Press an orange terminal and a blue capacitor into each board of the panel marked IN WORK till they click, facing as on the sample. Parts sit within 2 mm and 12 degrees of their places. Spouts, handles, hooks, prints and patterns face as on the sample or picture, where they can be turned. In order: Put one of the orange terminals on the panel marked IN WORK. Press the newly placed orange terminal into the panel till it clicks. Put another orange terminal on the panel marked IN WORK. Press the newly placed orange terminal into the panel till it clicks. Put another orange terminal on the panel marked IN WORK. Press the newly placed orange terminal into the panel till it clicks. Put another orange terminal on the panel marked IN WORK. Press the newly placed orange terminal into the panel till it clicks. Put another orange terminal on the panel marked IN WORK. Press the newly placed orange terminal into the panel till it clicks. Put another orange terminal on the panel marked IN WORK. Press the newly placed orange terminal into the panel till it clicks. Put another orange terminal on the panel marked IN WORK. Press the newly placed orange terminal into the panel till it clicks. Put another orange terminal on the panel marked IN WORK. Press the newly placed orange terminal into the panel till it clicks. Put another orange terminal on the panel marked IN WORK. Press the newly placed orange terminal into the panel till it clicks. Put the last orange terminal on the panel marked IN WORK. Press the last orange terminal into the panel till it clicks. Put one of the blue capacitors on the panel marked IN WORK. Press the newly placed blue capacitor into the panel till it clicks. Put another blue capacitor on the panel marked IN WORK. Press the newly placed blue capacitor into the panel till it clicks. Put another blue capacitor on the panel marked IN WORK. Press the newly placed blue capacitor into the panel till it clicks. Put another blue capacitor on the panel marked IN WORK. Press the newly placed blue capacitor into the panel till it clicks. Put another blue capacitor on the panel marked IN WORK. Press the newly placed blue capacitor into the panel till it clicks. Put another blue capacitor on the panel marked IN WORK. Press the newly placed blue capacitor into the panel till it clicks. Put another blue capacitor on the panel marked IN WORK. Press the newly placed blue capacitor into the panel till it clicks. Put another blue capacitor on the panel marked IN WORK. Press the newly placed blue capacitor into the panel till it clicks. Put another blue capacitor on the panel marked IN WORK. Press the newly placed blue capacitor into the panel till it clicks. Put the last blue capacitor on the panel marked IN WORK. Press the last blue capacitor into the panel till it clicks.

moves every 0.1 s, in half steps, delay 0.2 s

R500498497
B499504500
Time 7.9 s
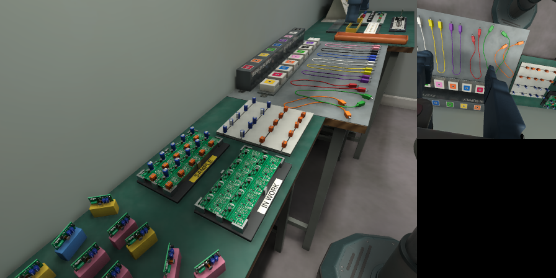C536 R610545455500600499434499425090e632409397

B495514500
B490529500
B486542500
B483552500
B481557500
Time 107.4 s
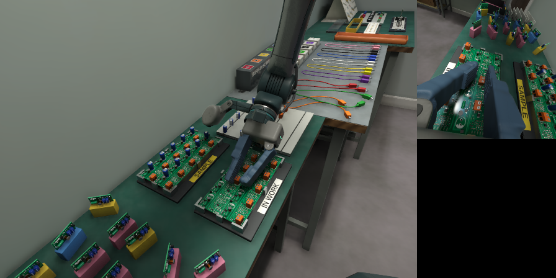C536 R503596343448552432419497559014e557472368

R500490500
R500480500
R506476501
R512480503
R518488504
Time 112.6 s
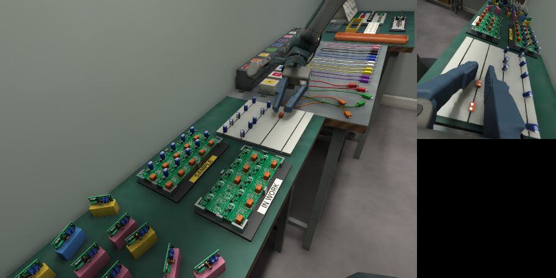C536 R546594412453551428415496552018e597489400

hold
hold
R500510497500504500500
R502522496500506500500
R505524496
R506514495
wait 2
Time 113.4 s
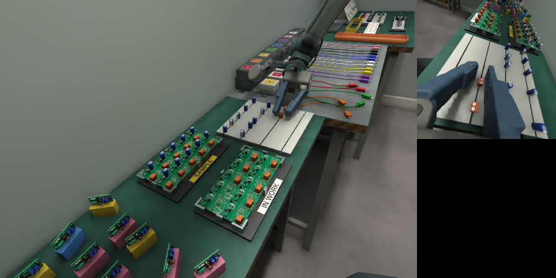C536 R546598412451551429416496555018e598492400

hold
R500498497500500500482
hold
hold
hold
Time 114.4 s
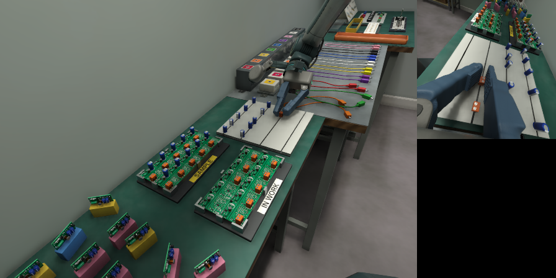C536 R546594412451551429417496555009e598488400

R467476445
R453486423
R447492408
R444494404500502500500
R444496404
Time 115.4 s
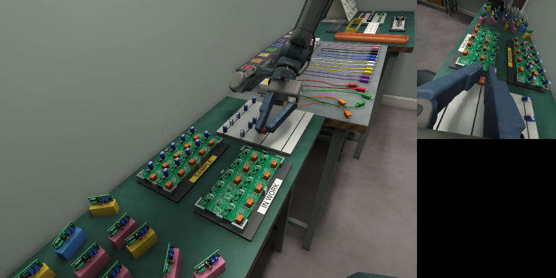C536 R523590375450551430418497557009e576470385

R444498404500502500500
R444498404
R444496404
R446498410
R451504417500502500500
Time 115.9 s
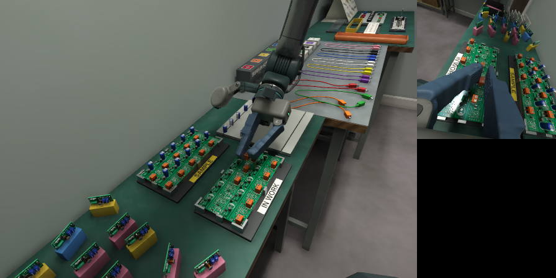C536 R507589350449552431418497557009e561467371

R462508436
R479510458
R491510482
R499508496
R503504500
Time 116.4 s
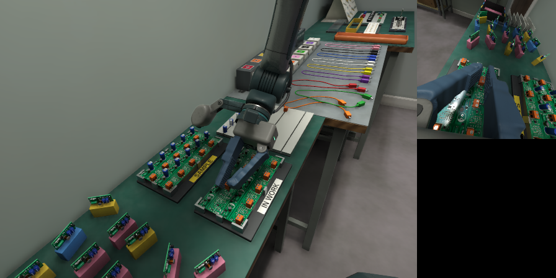C536 R497592334449552431419497558009e553468361

hold
hold
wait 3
R504498502
hold
hold
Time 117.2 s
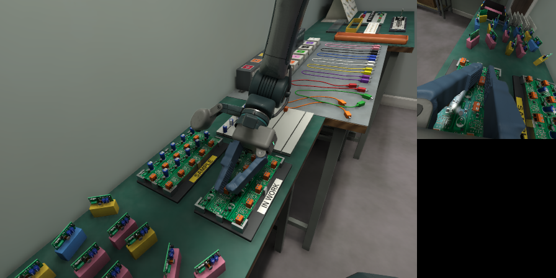C536 R497593334449552431419497558009e553469361

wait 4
R502504499
R500510497
R500514497
R502512499
hold
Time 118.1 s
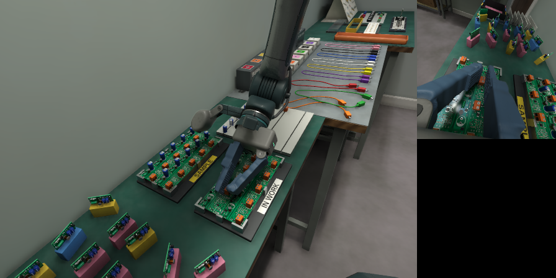C536 R497595334449552431419497558009e552471361

hold
R502500499500502500510
R502500499500502500505
hold
hold
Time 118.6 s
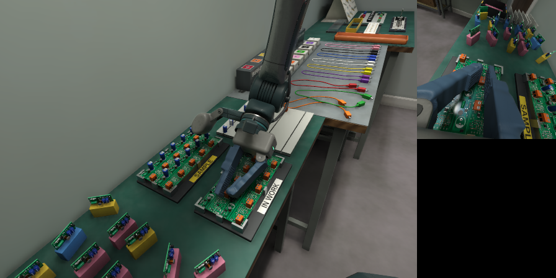C536 R497596334448551432419497559018e552472362

hold
R502496499
R500494500
R501484502
R501476502
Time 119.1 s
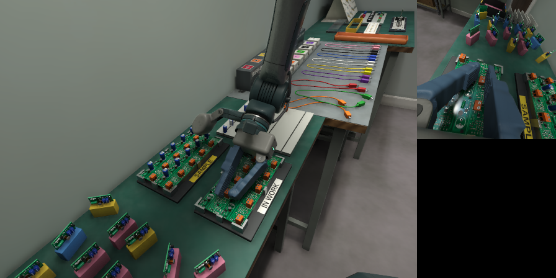C536 R497596334448552432419497559014e552472362

R507478502
R515484504
R521492505
R519496506
R512506503
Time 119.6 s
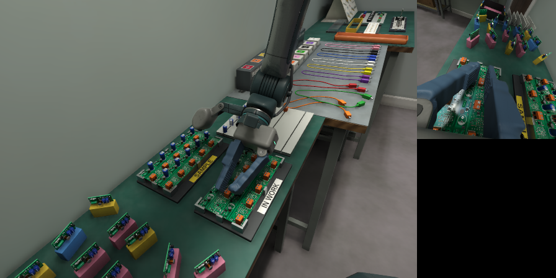C536 R498592334448552432419497559014e554468362

R504516499
R502522496
R501530494
R500530493
R501528494
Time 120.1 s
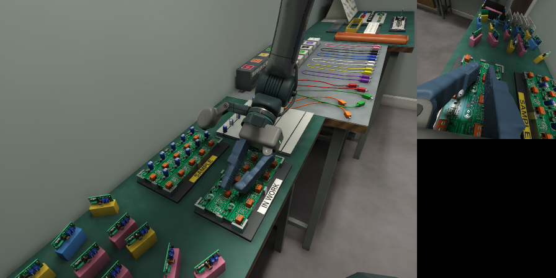C536 R500593335447550431419496559014e554470364

R501516494
R502504496
R502502496
hold
R503502498
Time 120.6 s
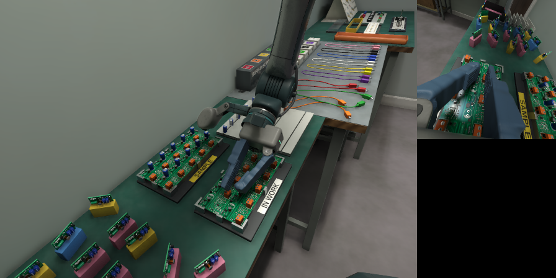C536 R500593335448551431419497559014e554470364

hold
R503500498
R503490498
R504482499502498499504
R504484502504496502500
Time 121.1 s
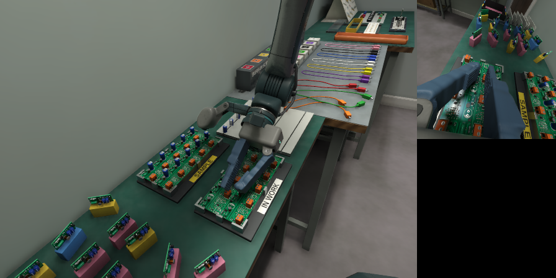C536 R500593335448551432419497559014e554469363

R509494508510494503500
R518500524522484503500
R531498542535470504500
R541500559546456506500
R548502569554444505500
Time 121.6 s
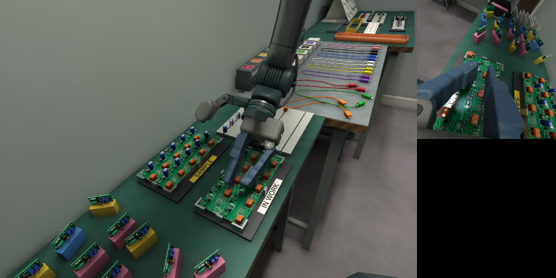C536 R504591340455561434413487547018e557463363

R550502575555436504500
R550502578551430502500
R551502579547428500500
R553502578543426498500
R551500576541424495500
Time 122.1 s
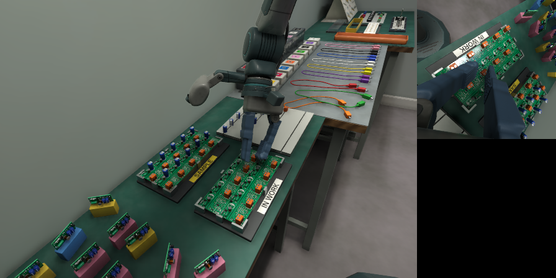C536 R517593359486586452404476484018e561453362

R551500576536422491500
R550498578533420488500
R553498578528418484500
R551498576526418481500
R551498576523420478500
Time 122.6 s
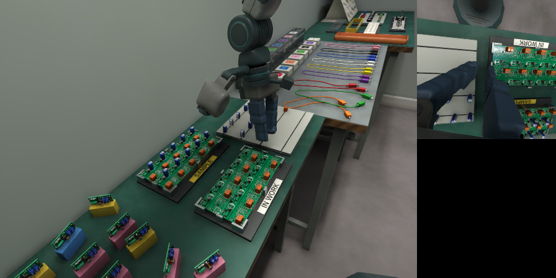C536 R531593379517597482439496421018e560450359

R550496578521422475500
R551496579520422470500
R551496579519422466500
R551496576517424463500
R549494576516426458500
